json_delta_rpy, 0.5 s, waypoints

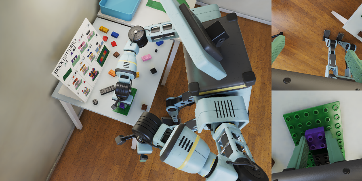R 461 23 769, 0 0 -100, 94 -35 0, 30. L 386 355 1175, 0 0 -100, 0 -100 0, 110. Base. Camera 458 552 2023, -6 -45 -89, -100 2 5

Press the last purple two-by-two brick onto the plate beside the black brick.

{"right": {"position": {"x": 0.2, "y": 1.5, "z": -0.6}, "rotation": {"roll": -0.2, "pitch": 0.0, "yaw": 0.0}, "grip": 0.16}, "left": {"position": {"x": -0.6, "y": -0.3, "z": 1.1}, "rotation": {"roll": 0.0, "pitch": -0.1, "yaw": 0.0}}, "base": {"forward": 0.0, "left": -0.1, "turn_left": 0.0}}
